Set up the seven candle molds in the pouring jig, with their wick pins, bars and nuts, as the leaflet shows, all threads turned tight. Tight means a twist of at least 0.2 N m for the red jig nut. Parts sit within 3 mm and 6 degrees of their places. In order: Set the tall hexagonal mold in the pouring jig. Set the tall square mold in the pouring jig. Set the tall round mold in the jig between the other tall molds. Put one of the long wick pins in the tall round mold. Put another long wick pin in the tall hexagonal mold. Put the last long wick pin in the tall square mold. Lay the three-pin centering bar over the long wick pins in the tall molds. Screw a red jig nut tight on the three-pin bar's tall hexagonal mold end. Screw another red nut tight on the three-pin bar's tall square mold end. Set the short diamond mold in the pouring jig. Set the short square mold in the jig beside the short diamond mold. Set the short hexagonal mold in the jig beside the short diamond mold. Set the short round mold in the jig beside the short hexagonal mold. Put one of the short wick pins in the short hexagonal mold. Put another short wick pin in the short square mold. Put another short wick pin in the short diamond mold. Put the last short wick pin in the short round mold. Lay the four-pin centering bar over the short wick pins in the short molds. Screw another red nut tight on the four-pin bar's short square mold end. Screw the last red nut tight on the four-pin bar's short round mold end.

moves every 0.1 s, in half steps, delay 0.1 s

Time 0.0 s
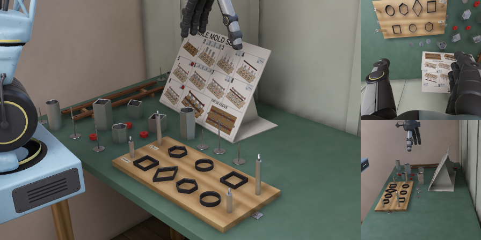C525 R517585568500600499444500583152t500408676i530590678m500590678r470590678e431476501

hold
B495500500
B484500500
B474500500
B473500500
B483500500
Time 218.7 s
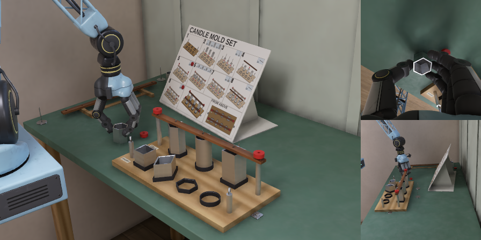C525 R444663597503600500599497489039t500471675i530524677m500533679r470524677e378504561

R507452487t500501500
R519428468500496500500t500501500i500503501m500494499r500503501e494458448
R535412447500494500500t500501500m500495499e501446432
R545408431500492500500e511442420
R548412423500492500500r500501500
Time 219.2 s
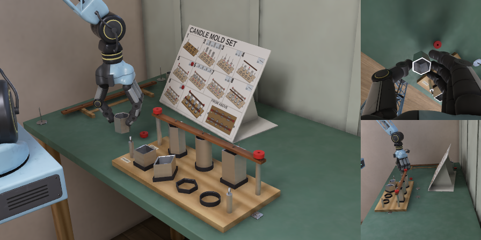C525 R448649591503600500600497491041t500468676i530528678m500532679r470528678e378495551

R552422416497492500500t500501500i500501500m500496499
R558434410497490500500
R562460400497488500500
R565486395497488500500t500501499e543478458
R563508399497490500500e541492485
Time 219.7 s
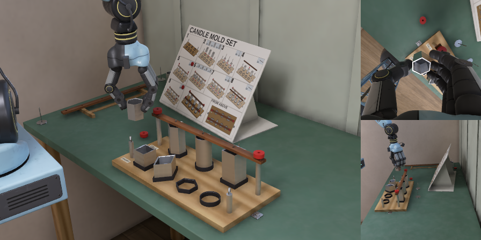C525 R462631569503600501600497500041t500468677i530529678m500532679r470529678e386481528

R561518407499490499500t500502499m500496499e542500501
R558522410499490499500t500504499i500499500m500495499r500499500e547502502
R556520412499490499500t500506499i500498500m500494499e551504501
R556522412499490499500i500498499r500498499e546510516
R559524406499490499500e543524544
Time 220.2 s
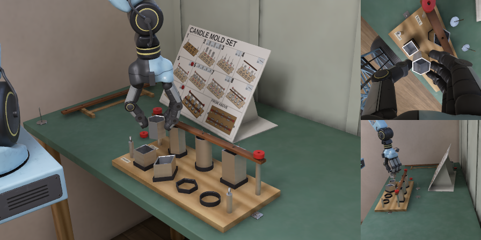C525 R477635544503600501599497510040t500468676i530528678m500531679r470528678e399480526

R561532405499490499500t500504499e549538567
R555550413499490499500t500503499i500501500m500495498r500501500e564552577
R546562427499492499500m500495499e575556574
R532560452499494499500t500502500e571546550
R517548472m500494499e555528522
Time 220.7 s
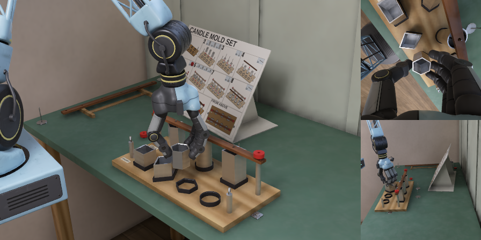C525 R491646522502600501598497519040t500469676i530527677m500532679r470527677e415491541

R506526486t500504499m500493498
hold
R499500501m500495499
Rt500504499
R500502500
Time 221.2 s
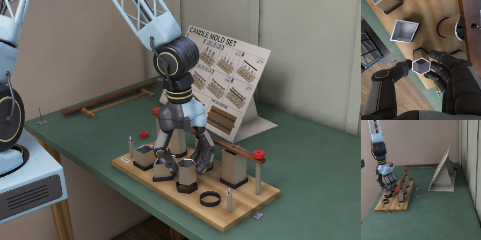C525 R493653518503600501598497520040t500468676i530527677m500531678r470528677e422494544

R499512501m500494499
R497522503
R499528501
R500526500
R499516499
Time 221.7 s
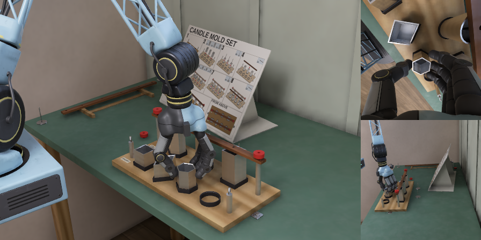C525 R493657518503600501598497520040t500468676i530527677m500532679r470528677e425496545

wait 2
R500500500
Rt500502499m500496499
Rt500501500m500499500
Rt500499500m500501500
Ri500501500r500501500
Rt500499500i500502500m500501500r500502500
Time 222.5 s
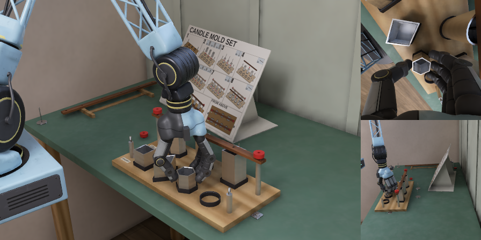C525 R493659518503600501598497520043t500467676i530528677m500533679r470528677e427497545

Rt500499500i500502500m500501500r500502500
Rt500496500i500504500m500503500r500504500
Rt500494499i500506500m500505499r500506500
Ri500506500m500503499
Rt500497500i500504501r500504501
Rt500499500m500499500
R500496500
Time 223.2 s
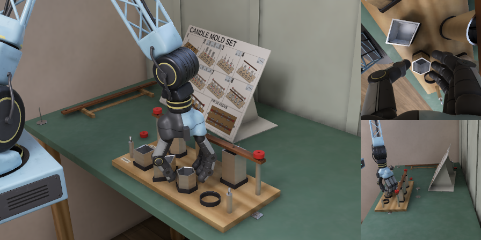C525 R493659518503600501598497520052t500462676i530535678m500537678r470535678e427497545

R500480500i500501500
R500462500
R500450500e458480488
R500452500e459482490
R500472500e476490495
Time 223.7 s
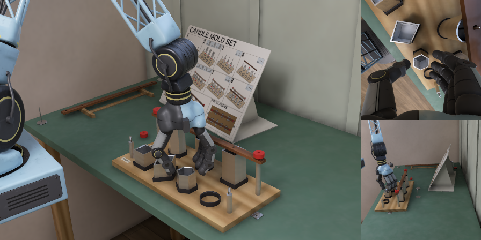C525 R493652518503600501598497520052t500461676i530536678m500536678r470536678e421494543

hold
R501500499
hold
B499500501
B494500508
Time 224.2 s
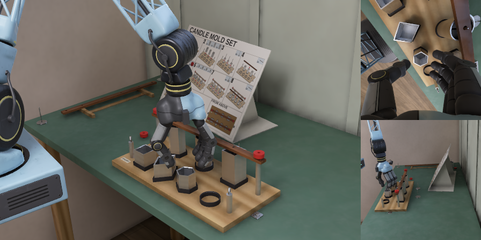C525 R493648518503600501598497520052t500461676i530536678m500536678r470536678e418492542

B484500520
R497500500 B472499534
R496498501 B461498547
B453498557
B446497564
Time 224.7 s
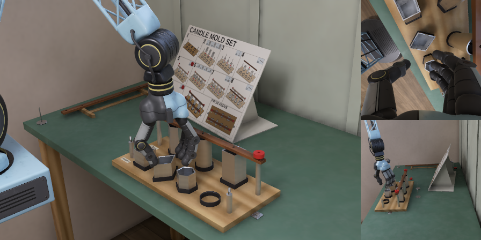C525 R480648522503600501596497529052t500461676i530536678m500536678r470536678e403492540

B442496570
R497500499 B439496572
B440496570
B442496568
B447497562
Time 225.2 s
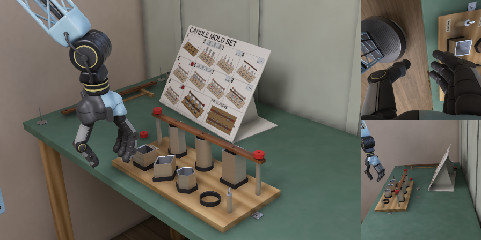C525 R440648526503600502586497552052t500461676i530536678m500536678r470536678e362492524

B454498553
B464498543
R503500501 B475499531
R502500501 B486499516
R506502500 B497500508
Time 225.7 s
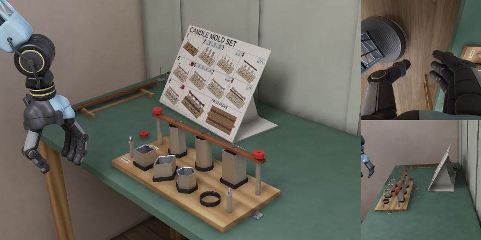C525 R412648522503600502575496566051t500461676i530536678m500536678r470536678e335492506

B507500512
B517500525
R499500502 B526500539
B533501551
B540502561
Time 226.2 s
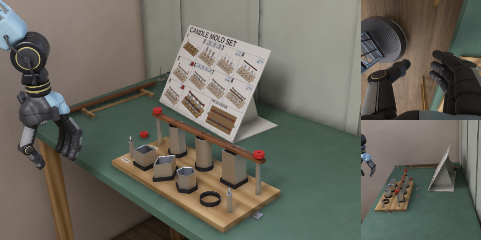C525 R408648532502600503570497571051t500461676i530536678m500536678r470536678e332492510

R498500500 B545502568
B548503572
B550503575
B550503574
B548503572
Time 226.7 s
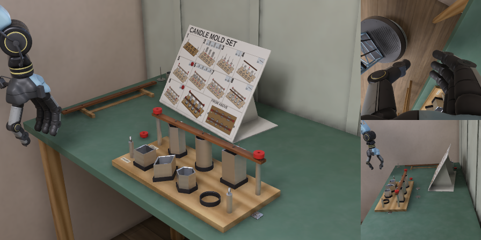C525 R386648567501600503551497586051t500461676i530536678m500536678r470536678e318492528

B545503568
B540502560
B533502550
B526501539
B518501525
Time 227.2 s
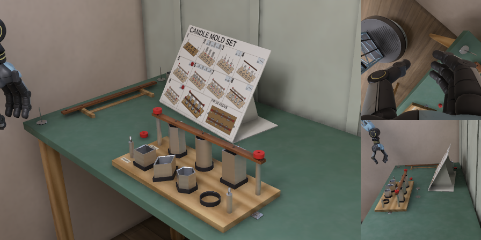C525 R359649596501600503530497595051t500461676i530536678m500536678r470536678e302492542

R503500499 B509501511
B504501498
R503498497 B505500485
B510500473
B515500461
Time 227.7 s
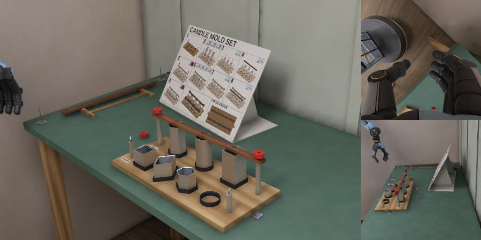C525 R354648601501600503527497596051t500461676i530536678m500536678r470536678e299492546

R502500501 B520500451
B523499441
B526499434
B529498429
R502500500 B531498425
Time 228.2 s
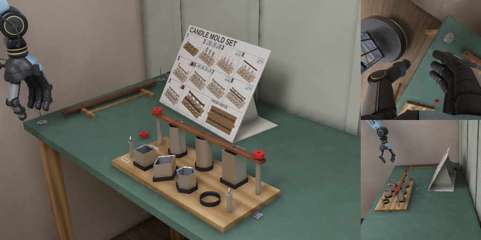C525 R377648608501600503544497590051t500461676i530536678m500536678r470536678e312492564

B532498424
B531498425
B530498427
B528498431
B526499438
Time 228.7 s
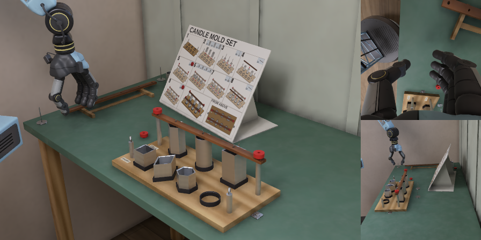C525 R412648611502600502567497575051t500461676i530536678m500536678r470536678e337492586

B523499446
B519499455
B514500466
R498500499 B509500479
R496498499 B504500490
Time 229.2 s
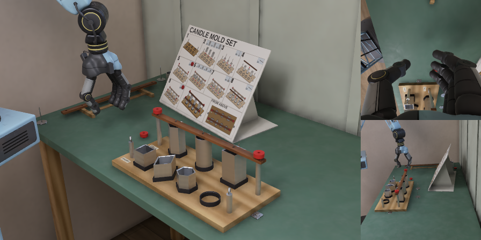C525 R435648608502600502579497561051t500461676i530536678m500536678r470536678e357492597

R496498501
hold
R500500500
hold
hold
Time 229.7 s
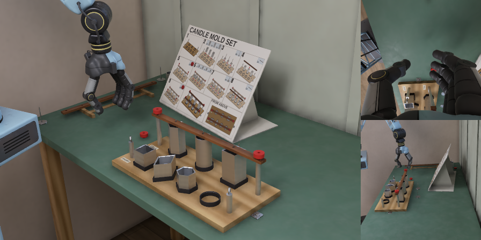C525 R437648607502600502580497560051t500461676i530536678m500536678r470536678e359492597

R508486516
R518470538
R530462568500498500500
R538460591500496500500e487526534
R545458605500496500500e492532543
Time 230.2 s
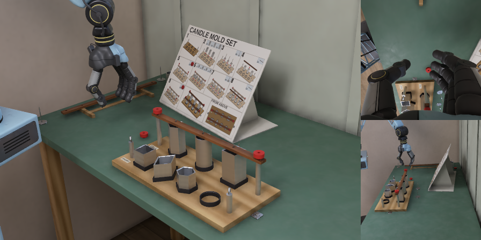C525 R440643615503600502580497560051t500461676i530536678m500536678r470536678e357493599

R548458608500496500500e501534544
R549458606e511534543
R549458606502496499500e516534541
R548456608502496499500e520534540
R548456608502496499500e525538540
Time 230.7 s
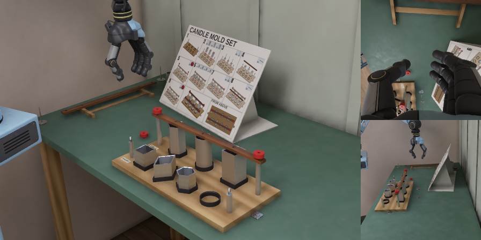C525 R452632643502600501578497563051t500461676i530536678m500536678r470536678e357502610

R548458608502496499500e531540540
R546458607503496501500e537540538
R547458606503496501500e543542538
R550460608502496499500e547546539
R548476608e554554540
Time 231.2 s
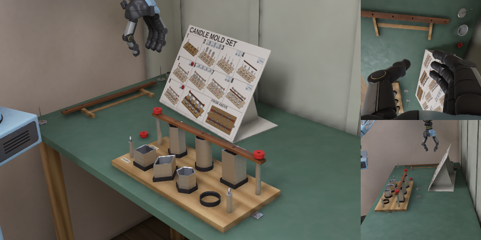C525 R465621671502600501576498565051t500461676i530536678m500536678r470536678e365513622

R545498605502496499500e559562541
R542540591e559572543
R538578580e554580545
R533600571504498501500e550586542
R531602570
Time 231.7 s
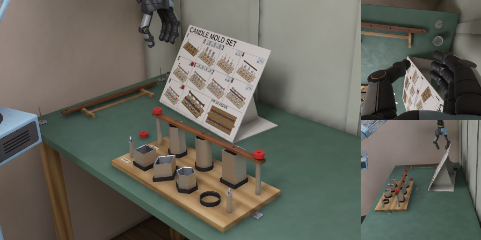C525 R476625697502600500574498567051t500461676i530536678m500536678r470536678e380532633

R529600566504498499500
R530592562
R523576549504498499500
R518554534
R508526518
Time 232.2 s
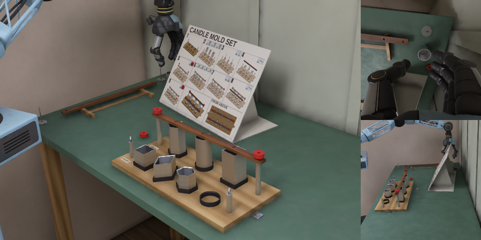C525 R484649713502600501573498568051t500461676i530536678m500536678r470536678e394555641

R503508508
hold
hold
R499512498500500500500
R499524498
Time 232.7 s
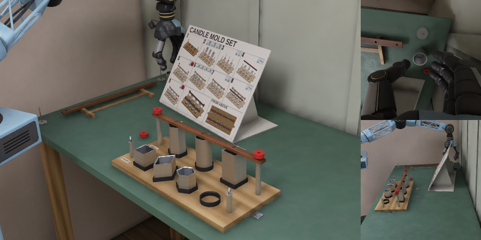C525 R485653715502600502573497569051t500461676i530536678m500536678r470536678e396558641

R500536500e499524509
R500540500
R498538501
R500528500
R502516499
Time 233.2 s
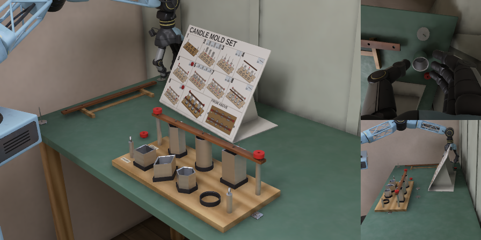C525 R484661715502600502573497569051t500461676i530536678m500536678r470536678e396562643

R500504500
hold
hold
Rt500502500i500498500m500498500r500498500
Rt500505500i500495500m500495500r500494500
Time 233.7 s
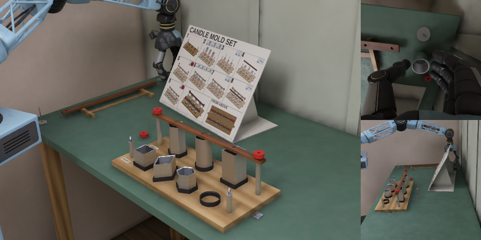C525 R484663715502600502573497569051t500461676i530536678m500536678r470536678e396563643

Ri500495500m500495500
Rt500505500i500495500m500495500r500495500
Rt500505500i500496500m500496500
Rt500507498i500497499m500496499r500496499
Rt500514496i500494498m500493498r500493498
